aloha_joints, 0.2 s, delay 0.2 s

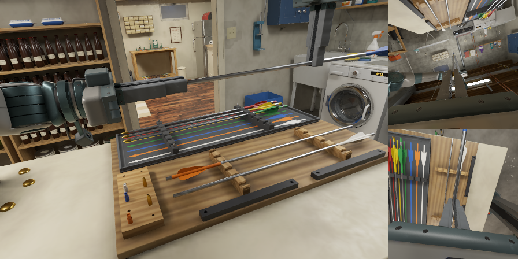R joints 139 61 -120 108 -65 97 145, 502 -400 284, -1 0 -100, -98 21 1, 8. L joints 96 34 -106 97 18 43 63, 573 -70 278, -22 -98 0, 97 -21 13, 8. Torso joints 711. Base. Camera 202 128 373, 78 -47 -42, -54 -84 -7
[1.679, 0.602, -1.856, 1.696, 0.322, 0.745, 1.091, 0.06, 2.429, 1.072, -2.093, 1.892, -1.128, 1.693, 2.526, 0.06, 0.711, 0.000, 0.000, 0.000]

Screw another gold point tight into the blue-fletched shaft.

[1.488, 0.624, -1.571, 1.699, -0.027, 0.712, 0.254, 0.00, 2.426, 1.072, -2.091, 1.893, -1.131, 1.694, 2.528, 0.00, 0.712, 0.000, 0.000, 0.000]
